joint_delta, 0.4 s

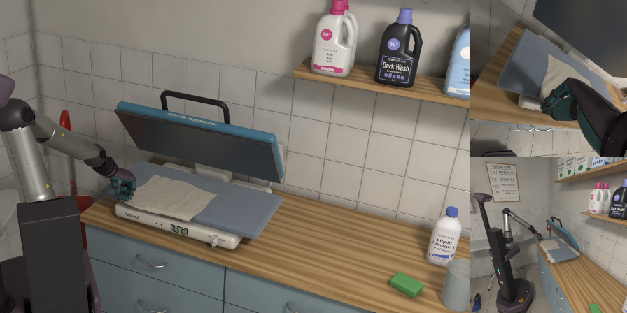R joints -26 18 -67 124 1 15 27, 382 -266 116, 0 0 -100, 46 -89 0, 0, tips 16 41 125, 22 49 125, 7 50 127, -13 47 122, -28 49 110. Torso joints 678. Camera -1284 39 1134, 82 -36 -45, -38 -92 5

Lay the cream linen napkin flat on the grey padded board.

R392504434538483488542501t504536481i498485492m498487493r500500500l500500500
